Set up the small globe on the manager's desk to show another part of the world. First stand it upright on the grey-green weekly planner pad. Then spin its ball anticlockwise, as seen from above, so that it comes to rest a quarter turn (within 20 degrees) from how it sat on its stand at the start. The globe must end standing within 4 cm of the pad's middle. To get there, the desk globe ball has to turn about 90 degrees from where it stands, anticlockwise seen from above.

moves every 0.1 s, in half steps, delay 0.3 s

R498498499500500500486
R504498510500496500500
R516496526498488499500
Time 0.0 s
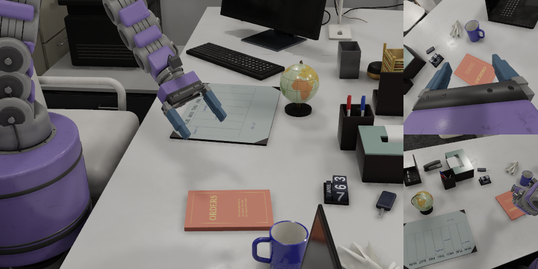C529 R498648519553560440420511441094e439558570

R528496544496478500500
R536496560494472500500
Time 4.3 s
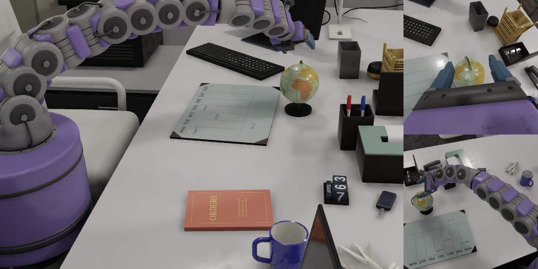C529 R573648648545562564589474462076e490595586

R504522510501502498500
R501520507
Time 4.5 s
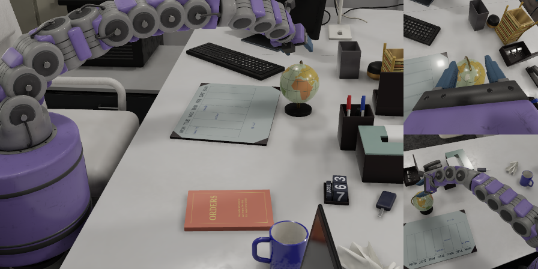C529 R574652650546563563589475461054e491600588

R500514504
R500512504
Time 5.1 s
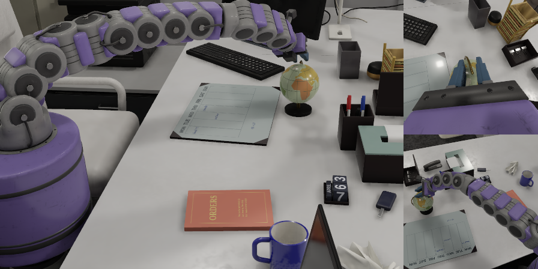C529 R576659653546562563588474460026e492607590

hold
hold
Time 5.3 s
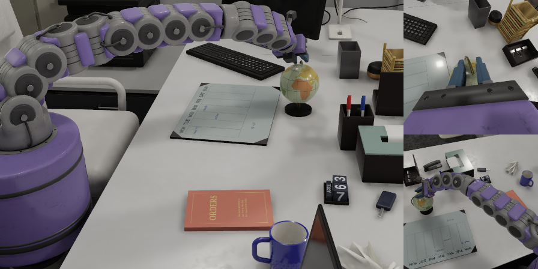C529 R576660653546562563588474460026e492607591

hold
hold
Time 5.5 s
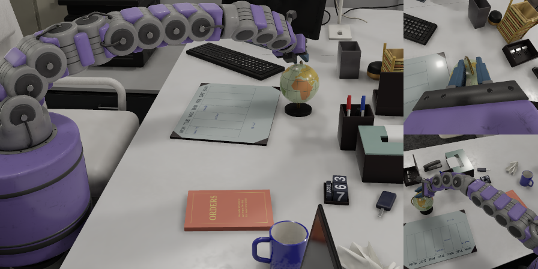C529 R576660653546562563588474460018e492607591

hold
R498494499
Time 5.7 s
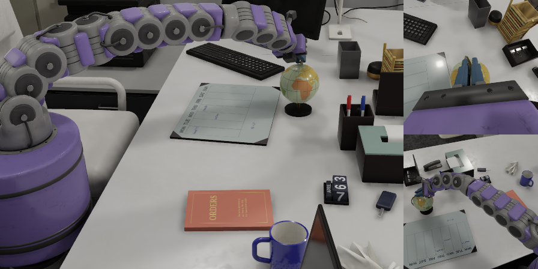C529 R576660653546562563588475460006e492607591

R498482499
R498466499
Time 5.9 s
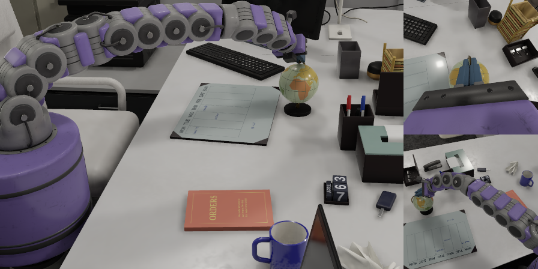C529 R576660653546562563588474460005e492607591

R496452500
R496448499
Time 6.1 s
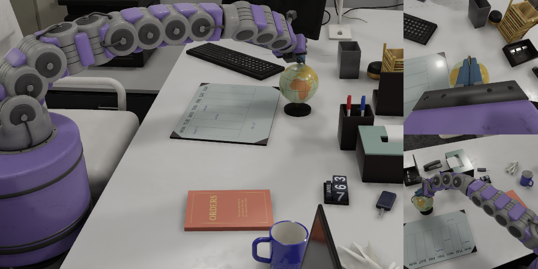C529 R576659653546562563588475460005e492607590

R498462499
hold
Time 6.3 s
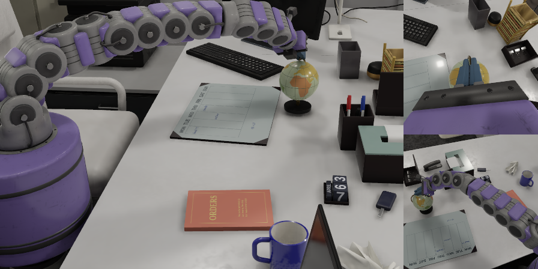C529 R576655653546563563588475460005e492604590

hold
hold
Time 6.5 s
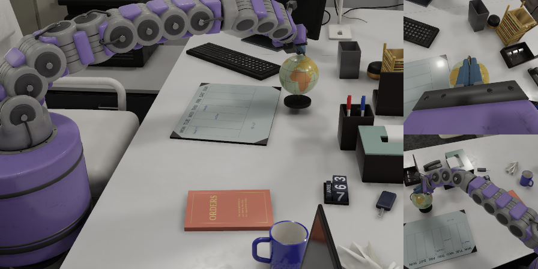C529 R576651653546563563588475460005e492602590

hold
hold
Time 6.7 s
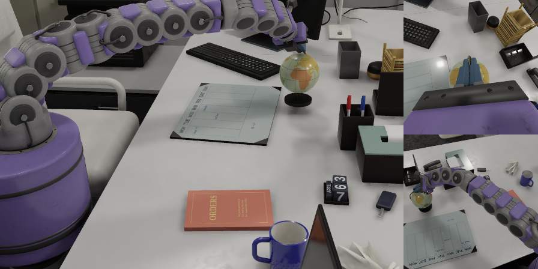C529 R576651653546562563588475460005e492603590

R496492499
R494490498
R494490500
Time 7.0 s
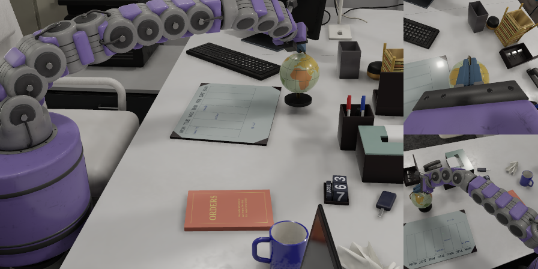C529 R576651653546562563588475460005e492602590

R494492500
hold
